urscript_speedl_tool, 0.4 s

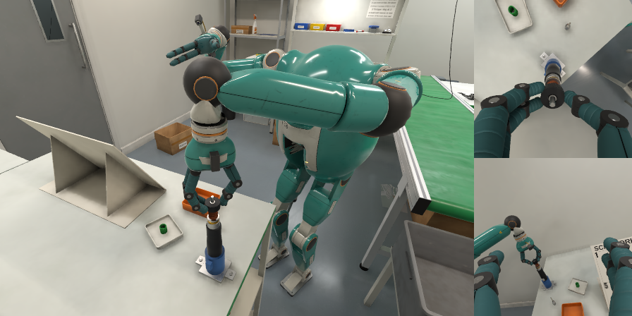R -124 95 717, -27 12 -95, -91 29 30, 126, tips 0 -75 146, 12 74 147, -12 74 147. L -42 321 345, 0 100 -1, 96 0 29, 24, tips 0 22 146, 12 -19 147, -12 -20 147. Base. Camera 551, 1 53 85, 100 -2 0

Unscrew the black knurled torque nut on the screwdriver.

speedl(in_tool([0.000, 0.000, 0.000, 0.00, 0.00, 0.00]), a=5) # right
rq_move(0) # right
set_thumb([0.000, 0.000, 0.000]) # right
set_index([0.000, 0.000, 0.000]) # right
set_middle([0.000, 0.000, 0.000]) # right
speedl(in_tool([0.001, -0.001, -0.001, 0.00, 0.00, -0.84]), a=5) # left
rq_move(239) # left
set_thumb([0.000, -0.019, -0.004]) # left
set_index([0.000, 0.006, -0.004]) # left
set_middle([0.000, 0.006, -0.003]) # left
set_base([0.000, 0.000, 0.000])
